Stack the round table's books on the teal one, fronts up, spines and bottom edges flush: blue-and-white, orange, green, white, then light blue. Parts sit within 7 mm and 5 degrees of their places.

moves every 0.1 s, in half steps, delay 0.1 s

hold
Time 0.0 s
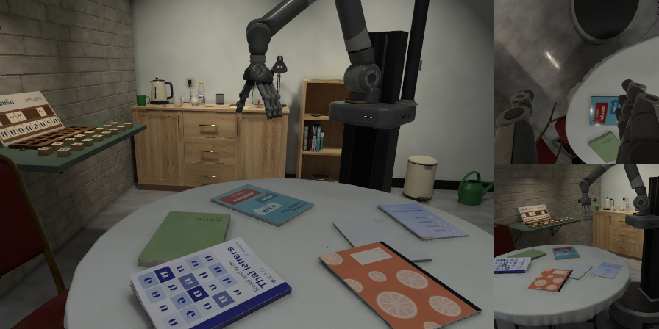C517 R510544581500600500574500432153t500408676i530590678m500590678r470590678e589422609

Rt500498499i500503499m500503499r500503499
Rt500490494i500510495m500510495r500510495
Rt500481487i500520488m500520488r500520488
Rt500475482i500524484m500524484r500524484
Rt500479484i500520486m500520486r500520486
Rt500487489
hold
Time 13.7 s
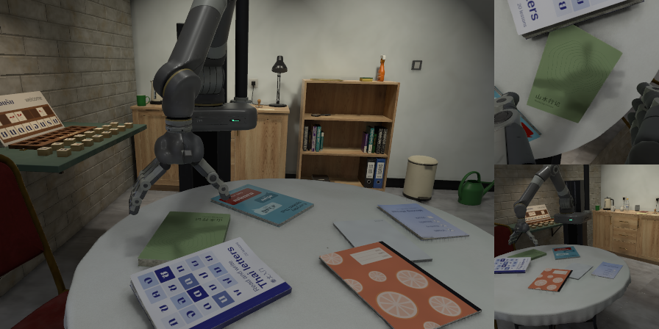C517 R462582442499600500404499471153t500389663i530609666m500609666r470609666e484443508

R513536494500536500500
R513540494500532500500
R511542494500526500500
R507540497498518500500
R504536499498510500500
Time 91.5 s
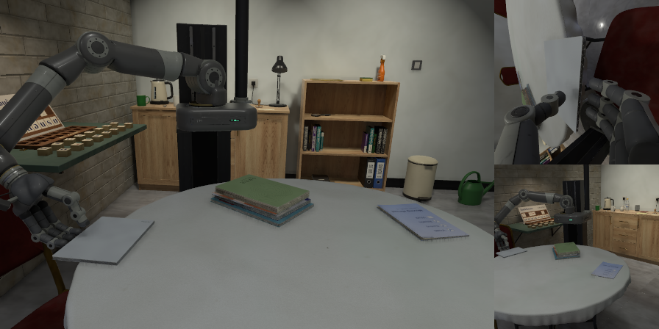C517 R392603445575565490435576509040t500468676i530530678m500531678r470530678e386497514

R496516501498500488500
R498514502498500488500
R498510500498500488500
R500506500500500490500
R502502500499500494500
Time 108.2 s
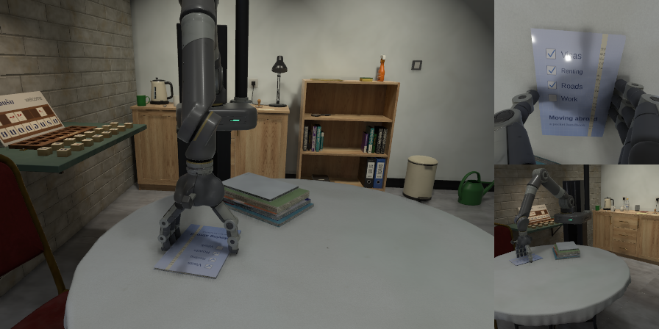C517 R472603434499600500403499522135t500418675i530577678m500576678r470576678e468456493

R396510526
R398510526500498498500
R399510524500494498500
R397510522500494500500
R397510522500492500500
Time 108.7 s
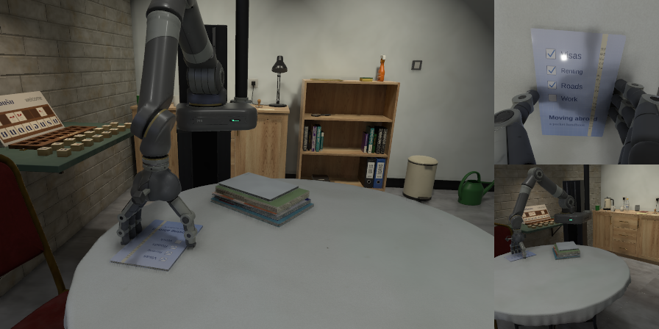C517 R445603440499600500402499521135t500419675i530577678m500576678r470576678e451454496

R397510522500488500500
R398510518500488500500
R409510513500488500500e433512513
R423510512500488500500e441512513
R438506508502490500500t500508503e463510506
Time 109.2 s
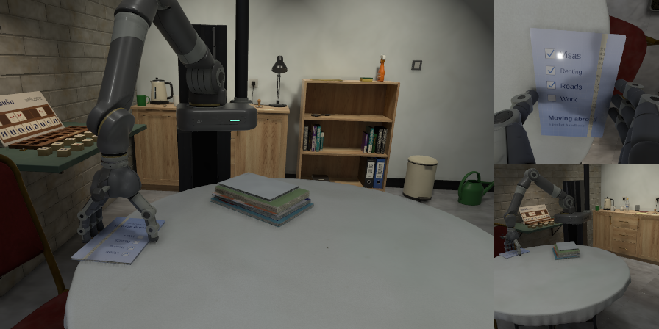C517 R421604444500600500401500510136t500417675i530577678m500576678r470576678e435454500

R457506505502494502500e480508501
R475506502
hold
Rt500509502i500499500
hold
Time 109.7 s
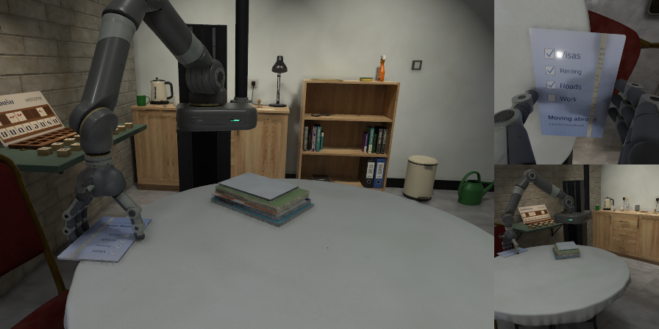C517 R413604445501600500400501507136t500417675i530577678m500576678r470576678e428455502

Rt500507502m500499500
R495502503t500502501i500500501m500499500
R496496501t500499500i500501500m500501500r500501500
R498488502500498502500t500497500i500502500m500503500r500503500
R500478500t500496500i500504500m500504500r500504500
R504472499t500494500i500508500m500508500r500508500
R507472497t500497500
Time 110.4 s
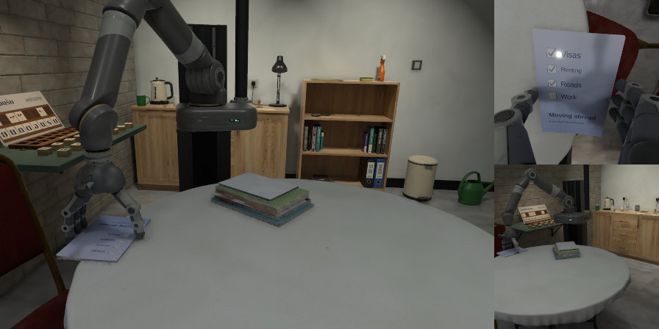C517 R413601445500600500400500506141t500415675i530579678m500579678r470578678e428453503

R504482499t500499501
R502494500t500501501
hold
hold
R492496501501502494500t500506500i500496500m500495500r500496500
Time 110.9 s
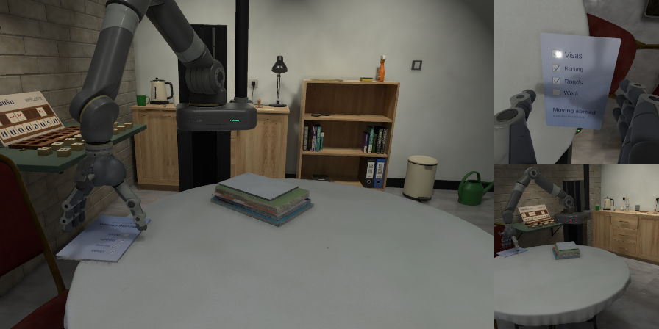C517 R414597444500600500400500506150t500412676i530586678m500585678r470585678e430451504

R486494502500502488500t500513500i500488500m500488500r500488500
R480492501498500486500m500488500r500488500
R478490500498500486500t500509500i500489500m500488500r500489500
R477490502499502484500t500506500i500489500m500488500r500489500
R475492502499502484500t500505500i500489500m500488500r500488500
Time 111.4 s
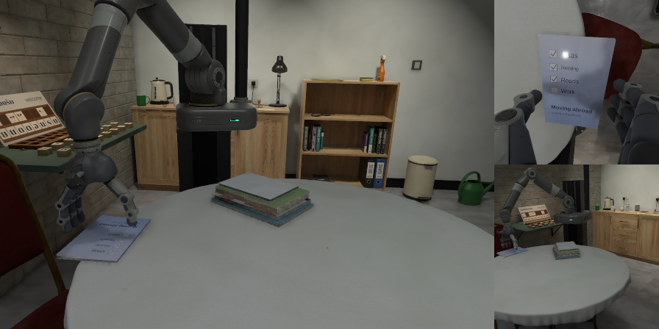C517 R410595445509600499401509506125t500424676i530573678m500572678r470573678e422452508

R475492502499500482500t500506500i500489500m500488500r500488500
R478492500499500482500t500507500i500489500m500488500r500488500
R477492502499500482500t500508499i500488500m500488500r500488500
R477492502499502480500t500509499i500488500m500488500r500488500
R477494502497502479500t500510500i500488500m500488500r500488500
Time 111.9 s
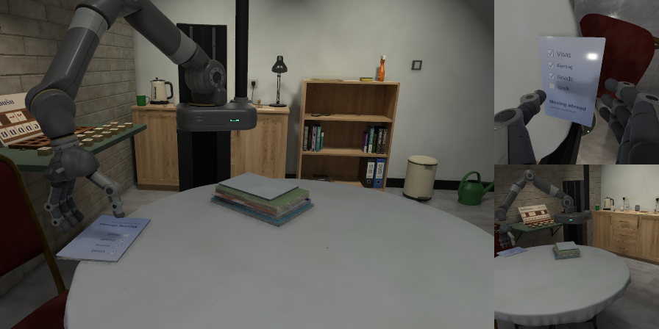C517 R404593445526597498404526507099t500432676i530557678m500555678r470555678e409457513

R477498502497500479500t500510500i500488500m500488500r500488500
R480500501499500480500t500511500i500488500m500488500r500488500
R480504501499500480500t500511500i500488500m500488500r500488500
R482508501499500480500t500511500i500489500m500495500r500495500
R481512503499502480500t500512500i500495500m500495500r500495500
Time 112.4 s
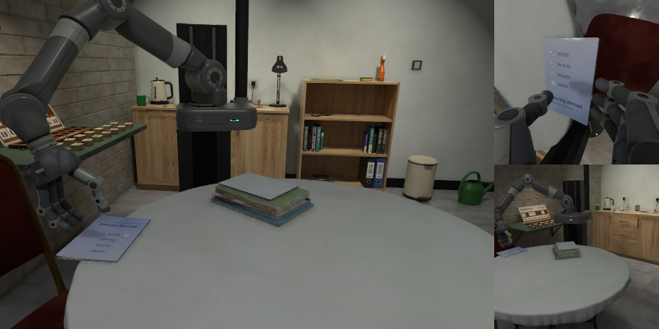C517 R399592445544590497410544507068t500446676i530540678m500537678r470538678e398465516

R484516501497502479500t500512500i500495500m500497500r500496500
R486518502497500479500t500512500
R488520502497500479500t500501500i500498500m500499500r500499500
R490520500499500480500t500508498i500495499m500495499r500495499
R488522502499500482500t500504500i500499500m500499500r500499500
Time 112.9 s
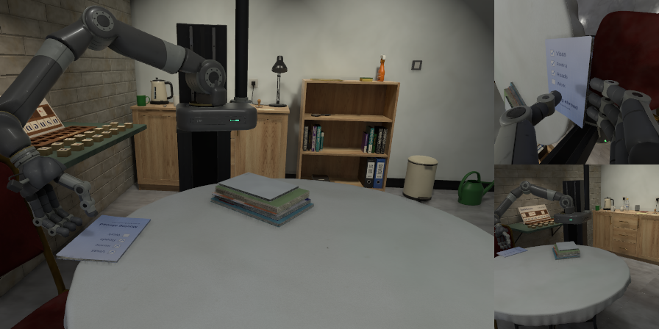C517 R395596446560580495421561506049t500460676i530532678m500532678r470532678e389479518

R489524502499500482500t500505500
R492524501499500482500t500501500m500501500r500501500
R492524499499500482500t500511498i500495499m500495499r500495499
R492522499499500482500t500502500i500501500m500501500r500501500
R494522501499502484500
